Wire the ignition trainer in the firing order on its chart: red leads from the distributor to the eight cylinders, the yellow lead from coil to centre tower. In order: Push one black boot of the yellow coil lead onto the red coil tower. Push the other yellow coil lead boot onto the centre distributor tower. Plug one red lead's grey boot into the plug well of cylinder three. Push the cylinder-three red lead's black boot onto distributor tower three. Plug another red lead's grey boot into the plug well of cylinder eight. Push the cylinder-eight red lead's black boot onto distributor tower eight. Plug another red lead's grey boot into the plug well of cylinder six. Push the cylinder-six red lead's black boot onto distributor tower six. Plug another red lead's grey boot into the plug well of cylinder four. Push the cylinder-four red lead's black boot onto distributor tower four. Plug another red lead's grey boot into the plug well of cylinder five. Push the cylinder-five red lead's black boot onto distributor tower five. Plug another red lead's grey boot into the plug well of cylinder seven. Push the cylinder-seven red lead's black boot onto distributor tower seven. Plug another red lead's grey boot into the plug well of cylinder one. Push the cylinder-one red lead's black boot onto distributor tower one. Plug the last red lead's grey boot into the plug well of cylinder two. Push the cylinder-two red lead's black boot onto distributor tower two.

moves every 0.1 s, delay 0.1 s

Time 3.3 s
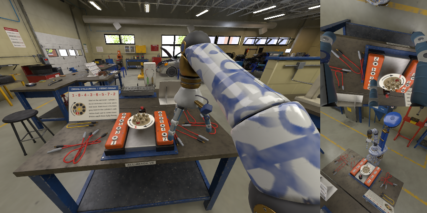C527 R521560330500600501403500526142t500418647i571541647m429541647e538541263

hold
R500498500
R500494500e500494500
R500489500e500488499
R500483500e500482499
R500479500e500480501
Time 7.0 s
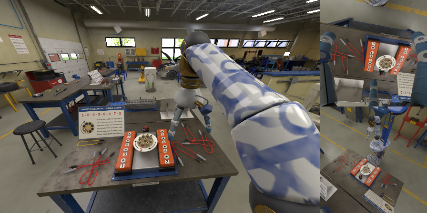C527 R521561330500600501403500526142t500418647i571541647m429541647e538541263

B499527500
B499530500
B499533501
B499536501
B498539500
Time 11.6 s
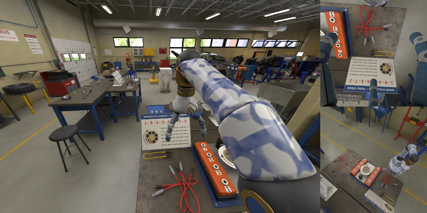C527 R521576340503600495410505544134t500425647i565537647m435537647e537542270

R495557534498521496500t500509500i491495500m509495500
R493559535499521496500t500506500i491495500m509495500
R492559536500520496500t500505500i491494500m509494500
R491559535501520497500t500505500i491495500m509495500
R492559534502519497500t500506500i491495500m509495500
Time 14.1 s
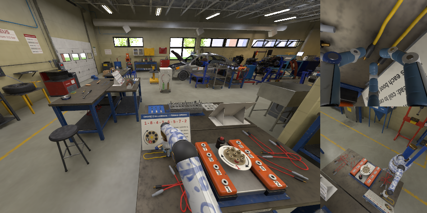C527 R514680397509600503492498600035t500473646i521512646m479512646e522587321

R502518500
R501513500
R501506500501499500500
Ri502501501
R501505500500500499500
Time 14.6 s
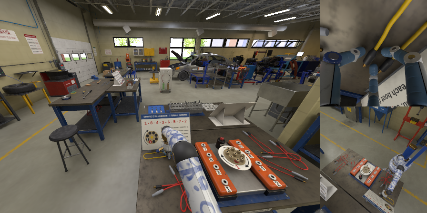C527 R515684397508600504491497600036t500474646i522513646m477513647e522589322

hold
Ri503501502
Rt500505500i498498501m505497500
Rt500511500i493495501m510494500
Rt500512500i492495501m511494500
Rt500510500i491495501m505497500
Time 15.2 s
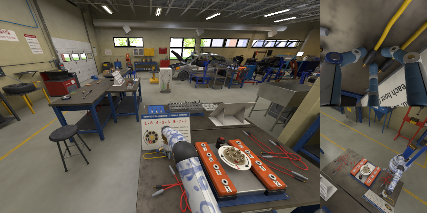C527 R515684397508600504492497600025t500480646i518511646m482510647e522589322

Rt500503498i498499498m507495496
Rt500512493i487492491m518488488
Rt500521486i477486482m528482478
Rt500523486i476485482m525483479
Rt500524486i483486487m516484486
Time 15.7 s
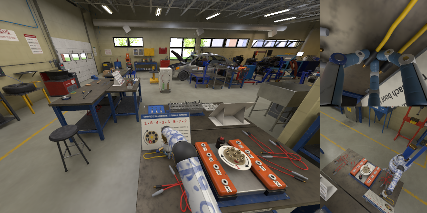C527 R515684397509600503492498600007t500484645i508507641m496507641e522589322

Rt500522488i485487489m513484489
hold
Ri486487489m512484489
hold
hold
hold
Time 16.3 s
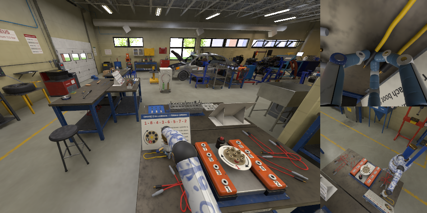C527 R515684397509600503492498600005t500484645i507505641m495505642e521589322

Rt500523487i487486489m511483489
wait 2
R502490499501501501500m510483489e498492496
R504475497501503502500
R509459494502508503500t500524486i491488492m506484492
R517451491503515504500t500519490i497491497m500487497
R525449489504521504500t500521488i496490496m501486496
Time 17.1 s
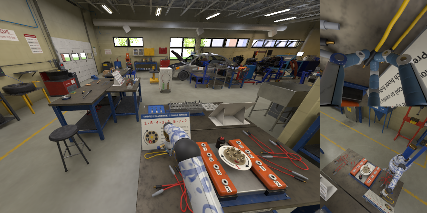C527 R519670394505600506504494600006t500484645i508505642m495505642e524578316

R530451487504526504500t500525484i493488493m504484493
R534453486504529504500t500528482i490486490m507483491
R537455487504531504500t500528481i489486489m508482490
R540458488505531504500t500526484i489486490
R542460490506532504500t500525485i490486491m507481491
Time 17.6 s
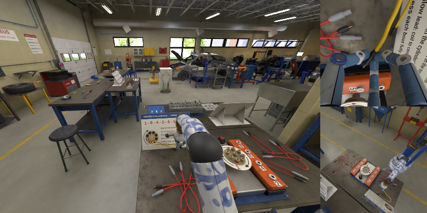C527 R537646388502599513553488584006t500484645i507505642m495505642e531560302

R544461491508533504500
R545462493511533504500
R545465495514531504500t500525484i491486491m506481491
R545467497516531505500
R545470499518530505500i492486491m505481491
